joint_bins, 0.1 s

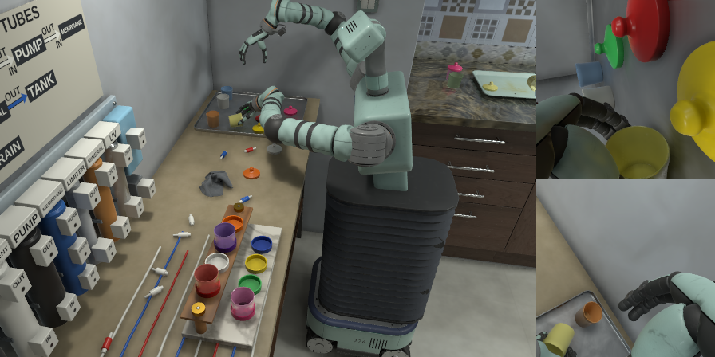R joints 118 87 -72 108 124 -90 63, 518 -241 1142, 0 0 -100, 97 25 0, 62, tips 12 2 105, 20 77 106, 5 76 105. L joints 99 -1 -76 61 47 -69 32, 581 -229 895, 69 24 -68, -33 95 0, 46, tips 13 -10 105, 20 -69 105, 5 -68 105. Torso joints 177. Base. Camera 183 1280 1727, 15 -80 -59, -98 -18 0

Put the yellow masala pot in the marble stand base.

128 128 128 128 128 128 128 196 128 128 128 128 128 128 128 128 128 129 135 131 139 137 120 124 98 128 128 128 128 128 128 128 128 128 128 128 128 128
